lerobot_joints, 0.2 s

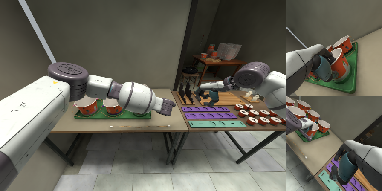R joints 77 72 -40 117 72 -70 20, 674 -360 1045, 0 -1 -100, 94 34 0, 10, tips 24 37 133, 26 79 135, 9 54 93. L joints 119 12 -115 97 38 -101 123, 787 -23 907, 31 26 -91, -79 -47 -41, 18, tips 21 -40 153, 33 -80 154, 9 -77 154. Torso joints 443. Base. Head 0 35. Camera 222 0 1416, 82 0 -57, 0 -100 0
{"right_j1.pos": 76.7, "right_j2.pos": 71.9, "right_j3.pos": -40.1, "right_j4.pos": 116.9, "right_j5.pos": 72.2, "right_j6.pos": -70.5, "right_j7.pos": 19.8, "right_grip.pos": 8, "right_thumb_x.pos": 24.3, "right_thumb_y.pos": 36.7, "right_thumb_z.pos": 133.3, "right_index_x.pos": 26.4, "right_index_y.pos": 79.3, "right_index_z.pos": 135.3, "right_middle_x.pos": 8.7, "right_middle_y.pos": 54.4, "right_middle_z.pos": 92.6, "left_j1.pos": 119.4, "left_j2.pos": 11.8, "left_j3.pos": -115.4, "left_j4.pos": 97.4, "left_j5.pos": 38.5, "left_j6.pos": -100.6, "left_j7.pos": 122.7, "left_grip.pos": 15, "left_thumb_x.pos": 21.0, "left_thumb_y.pos": -39.9, "left_thumb_z.pos": 153.1, "left_index_x.pos": 33.1, "left_index_y.pos": -80.2, "left_index_z.pos": 154.4, "left_middle_x.pos": 8.7, "left_middle_y.pos": -77.2, "left_middle_z.pos": 154.5, "t1.pos": 443.2, "forward.pos": 0.0, "left.pos": 0.0, "turn_left.pos": 0.0, "pan.pos": 0.1, "tilt.pos": 35.0}

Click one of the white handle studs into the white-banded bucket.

{"right_j1.pos": 76.7, "right_j2.pos": 71.9, "right_j3.pos": -40.1, "right_j4.pos": 116.9, "right_j5.pos": 72.2, "right_j6.pos": -70.5, "right_j7.pos": 19.8, "right_grip.pos": 8, "right_thumb_x.pos": 24.3, "right_thumb_y.pos": 36.6, "right_thumb_z.pos": 133.3, "right_index_x.pos": 26.4, "right_index_y.pos": 79.5, "right_index_z.pos": 135.4, "right_middle_x.pos": 8.7, "right_middle_y.pos": 54.4, "right_middle_z.pos": 92.7, "left_j1.pos": 119.7, "left_j2.pos": 12.0, "left_j3.pos": -115.1, "left_j4.pos": 97.7, "left_j5.pos": 38.7, "left_j6.pos": -100.8, "left_j7.pos": 122.4, "left_grip.pos": 15, "left_thumb_x.pos": 21.6, "left_thumb_y.pos": -39.0, "left_thumb_z.pos": 153.0, "left_index_x.pos": 33.7, "left_index_y.pos": -77.6, "left_index_z.pos": 154.4, "left_middle_x.pos": 8.7, "left_middle_y.pos": -77.3, "left_middle_z.pos": 154.5, "t1.pos": 443.2, "forward.pos": 0.0, "left.pos": 0.0, "turn_left.pos": 0.0, "pan.pos": 0.1, "tilt.pos": 35.0}
